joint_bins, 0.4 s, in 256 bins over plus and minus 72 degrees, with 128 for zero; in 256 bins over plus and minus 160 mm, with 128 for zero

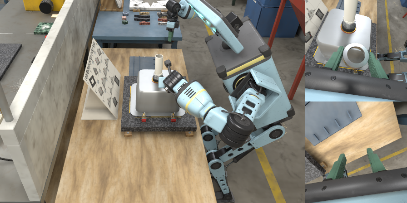R joints 140 92 -86 117 -81 108 43, 369 -482 189, 0 -1 -100, -28 -96 1, 50. L joints 147 64 -99 119 139 -55 -45, 436 143 268, 0 -79 -62, -100 0 -1, 57. Torso joints 317. Base. Camera 580 1259 1076, -5 -77 -63, -100 4 3

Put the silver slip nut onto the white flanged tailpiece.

128 128 128 128 128 128 128 116 129 99 146 111 124 125 152 108 128 128 128 128
